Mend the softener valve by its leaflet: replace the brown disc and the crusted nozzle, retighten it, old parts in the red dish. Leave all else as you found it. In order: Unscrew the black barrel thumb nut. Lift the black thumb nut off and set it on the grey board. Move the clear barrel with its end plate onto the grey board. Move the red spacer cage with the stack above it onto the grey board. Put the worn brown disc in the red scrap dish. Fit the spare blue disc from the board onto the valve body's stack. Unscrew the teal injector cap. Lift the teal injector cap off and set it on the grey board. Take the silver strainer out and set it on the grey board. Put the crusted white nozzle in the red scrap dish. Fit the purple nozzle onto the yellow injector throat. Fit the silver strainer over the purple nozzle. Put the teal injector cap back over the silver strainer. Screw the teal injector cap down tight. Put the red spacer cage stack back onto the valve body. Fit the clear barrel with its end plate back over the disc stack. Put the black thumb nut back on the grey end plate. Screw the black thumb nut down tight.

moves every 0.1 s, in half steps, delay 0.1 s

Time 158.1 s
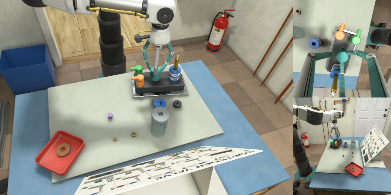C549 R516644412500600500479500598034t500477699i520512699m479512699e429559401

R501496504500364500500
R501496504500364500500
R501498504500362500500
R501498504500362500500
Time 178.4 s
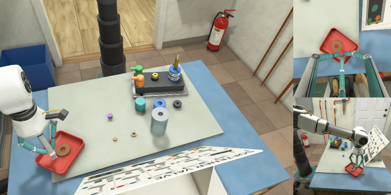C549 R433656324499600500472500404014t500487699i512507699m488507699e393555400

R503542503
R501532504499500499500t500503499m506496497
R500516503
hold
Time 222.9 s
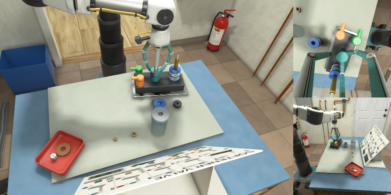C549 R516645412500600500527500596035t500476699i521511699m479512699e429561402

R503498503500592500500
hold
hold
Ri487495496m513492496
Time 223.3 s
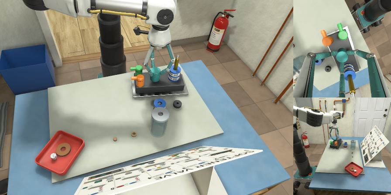C549 R516645412500600500570500571035t500476699i521511699m479512699e428563403

hold
Rt500507498i490496497m510494497
Rt500502499i497499499m503498499
Rt500499500i501500500m499500500
Rt500499500i501501500m499501500
R501498501500490500500t500498500i501501500m498501500
R500498503499452501500t500498500i502502500m498501500
R500498503499410501500t500497500i502502500m497502500
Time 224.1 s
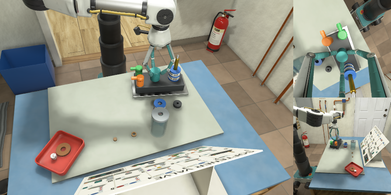C549 R516645412500600500564500577041t500473699i523512699m477513699e428562403

R500498503500378500500
R501498501500368500500t500498500i502501500m498501500
R501498501500364500500i501501500
R501498501500364500500m499500500
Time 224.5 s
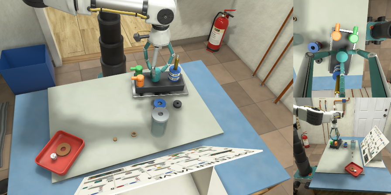C549 R516645412500600500493500600046t500470699i526514699m475515699e429559402

R500498503500364500500
R500498503500364500500i501501500
R500498503499364501500t500499501
R503498503499364501500
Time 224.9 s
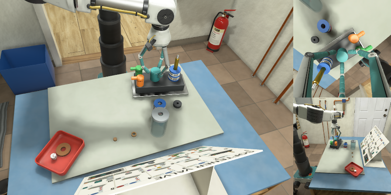C549 R516645412500600500429500571047t500470699i526515699m474515699e429556401

R503498503500364500500
R500498503500364500500
R499498501500364500500
R500498503500364500500
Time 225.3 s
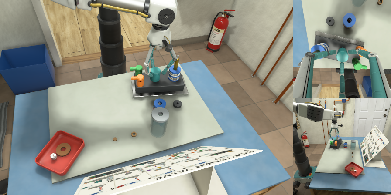C549 R516645412500600500401500486048t500469700i527515699m474515699e430554400

R501498501500364500500
R503498503500364500500
R501498501500364500500
R500498503499364501500
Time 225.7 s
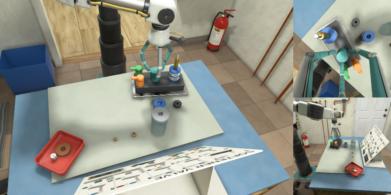C549 R516645412500600500435500424048t500469700i527515699m474515699e431552400

R501498501499364501500
R503498503500364500500
R503498503501364501500
R500498503501364501500
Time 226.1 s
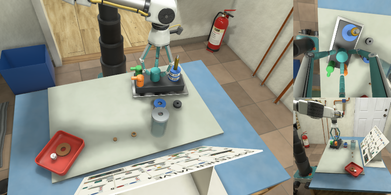C549 R516645412500600500521500402048t500469700i527515699m474515699e431550400

R500498503500364500500
R500498503500372500500
R501498501500410500500
R501498501499454501500
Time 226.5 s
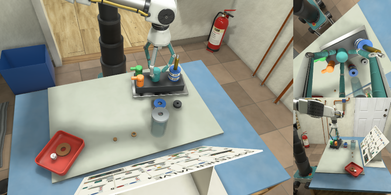C549 R516645412500600500582500442048t500469700i527515699m474515699e431548400

hold
hold
R500498503500500500500
hold
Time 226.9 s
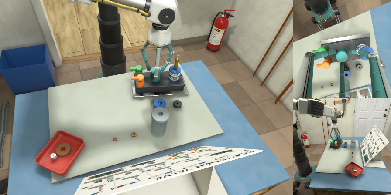C549 R516645412500600500585500448048t500469700i527515699m474515699e432548400

Rt500504500i498499501m502499501
Rt500506500i496498501m504498501
Rt500506499m504498500
R503498503500502500500t500505500i495497500m505497500
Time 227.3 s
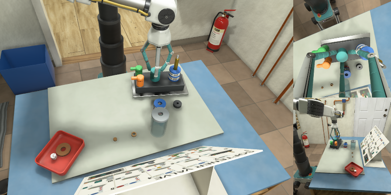C549 R516645412500600500585500448039t500475700i523513700m478513700e432548400

R503498503500510500500t500504499i496498499m504497499
R503498503500548500500t500510497i489494496m511493496
R501500501500590500500t500516495i482490493m519489493
R501498501500622500500
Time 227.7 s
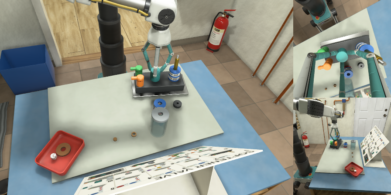C549 R516645412500600500570500429035t500476699i521512699m479512699e432549400

R501498501500632500500t500516495i482490494m519488493
R503498503500636500500t500516495i481490493
R503498503499636499500m519487493
R501498501499636499500
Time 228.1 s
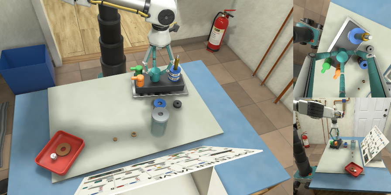C549 R516646412500600500497500400034t500477699i521512699m480512699e431551400

R501498501500636500500e497504500
R501498501500636500500
R501498501500636500500
R501498501499636501500
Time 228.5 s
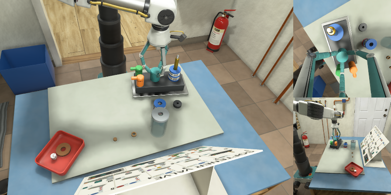C549 R516646412500600500425500434034t500477699i520512699m480512699e431552400

R500498503500638500500
R500498503500638500500
R500498503499636499500
R500498503499636501500
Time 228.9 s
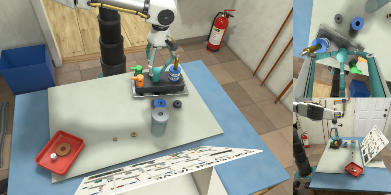C549 R516646412500600500402500520034t500477699i521512699m480512699e430554401

R500498503500636500500
R503498503500636500500
R500498503500636500500
R501498504500636500500
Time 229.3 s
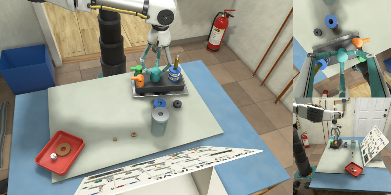C549 R516646412500600500439500579034t500477699i521512699m480512699e429557401

R501498504500636500500
R501498504500636500500
R501498504500636500500
R503498503499636501500
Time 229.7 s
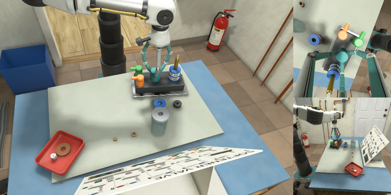C549 R516646412500600500517500599034t500477699i521511699m480512699e429560402

R501498504499630501500m519486493
R501498504500592500500i479492494m517484493
R498498504500548500500i477495493m514483493
Ri476497493m513481493
